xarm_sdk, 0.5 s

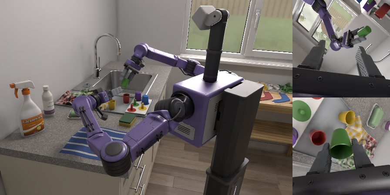R 581 40 1067, 12 53 -84, 8 84 54, 44. L 425 246 1100, 20 -98 0, 87 18 -45, 66. Base. Camera -428 911 1555, 63 -66 -41, -71 -70 4
right.set_servo_cartesian([580.6, 40.3, 1067.1, 147.1, 3.1, 172.6])
right.set_gripper_position(399)
left.set_servo_cartesian([424.6, 245.7, 1100.2, -90.2, 63.1, -168.5])
left.set_gripper_position(596)
base.move(0.0, 0.0, 0.0)

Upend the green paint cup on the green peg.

right.set_servo_cartesian([530.9, 48.4, 1079.0, 127.7, -8.7, 169.3])
right.set_gripper_position(375)
left.set_servo_cartesian([424.6, 245.7, 1100.3, -90.2, 63.1, -168.5])
